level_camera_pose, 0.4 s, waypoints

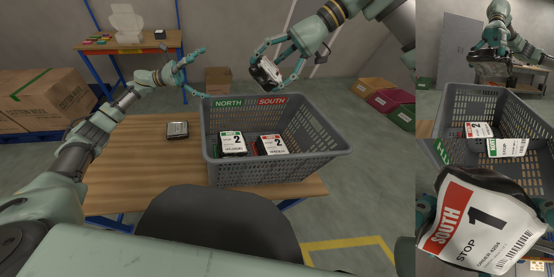R 179 195 427, -60 79 9, -43 -24 -87, 105, tips 0 -66 147, 51 29 146, -49 29 147. L -16 214 485, 96 -25 -13, -26 -62 -74, 142, tips 0 95 138, 83 -48 138, -83 -48 138. Base. Camera 1314, 0 77 64, 100 0 0
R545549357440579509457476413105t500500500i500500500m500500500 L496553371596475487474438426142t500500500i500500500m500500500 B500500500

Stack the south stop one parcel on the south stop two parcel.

R562561353469595504460491409090t500506501i492496500m507496500 L484561376599504486495423436142
